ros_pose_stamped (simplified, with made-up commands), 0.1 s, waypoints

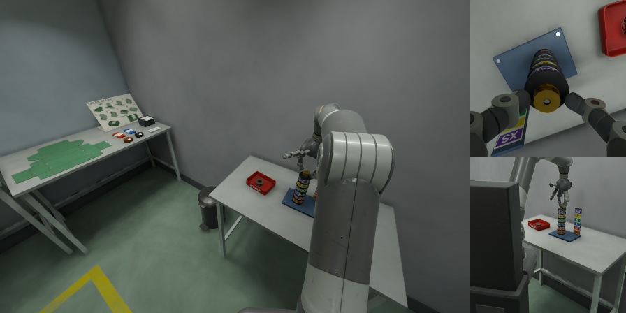R 653 -163 1030, 3 2 -100, 84 54 4, 40, tips 0 -33 176, 30 125 157, 0 31 178, -30 124 157. Base. Camera 28 161 1543, 82 4 -57, 4 -100 0
pose: {position: {x: 0.6531, y: -0.1633, z: 1.0302}, orientation: {x: 0.481, y: 0.877, z: 0.016, w: 0.009}}
gripper: {position: 0.0402}
thumb: {thumb_x: 0.0000, thumb_y: -0.0328, thumb_z: 0.1758}
index: {index_x: 0.0303, index_y: 0.1249, index_z: 0.1569}
middle: {middle_x: 0.0000, middle_y: 0.0307, middle_z: 0.1781}
ring: {ring_x: -0.0303, ring_y: 0.1244, ring_z: 0.1570}
base: {forward: 0.0000, left: 0.0000, turn_left: 0.000}

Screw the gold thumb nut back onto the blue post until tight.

pose: {position: {x: 0.6529, y: -0.1638, z: 1.0289}, orientation: {x: 0.100, y: 0.995, z: 0.018, w: 0.003}}
gripper: {position: 0.0400}
thumb: {thumb_x: 0.0000, thumb_y: -0.0320, thumb_z: 0.1757}
index: {index_x: 0.0303, index_y: 0.1249, index_z: 0.1570}
middle: {middle_x: 0.0000, middle_y: 0.0308, middle_z: 0.1780}
ring: {ring_x: -0.0303, ring_y: 0.1239, ring_z: 0.1574}
